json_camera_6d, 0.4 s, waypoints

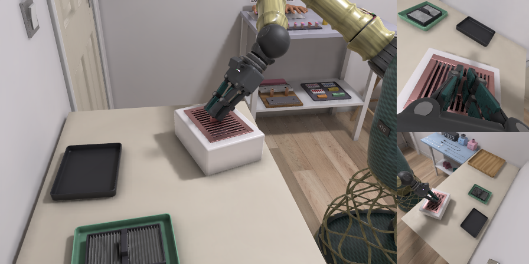R 47 -58 951, -63 76 15, -42 -50 75, 11. Camera 1392, 0 -84 -55
{"arm": {"position": [0.047, -0.058, 0.951], "rotation": [-0.649, -0.413, -0.639, -0.424, -0.501, 0.755], "gripper": 0.011}}

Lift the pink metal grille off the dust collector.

{"arm": {"position": [0.047, -0.079, 0.936], "rotation": [-0.647, -0.414, -0.641, -0.425, -0.501, 0.754], "gripper": 0.000}}
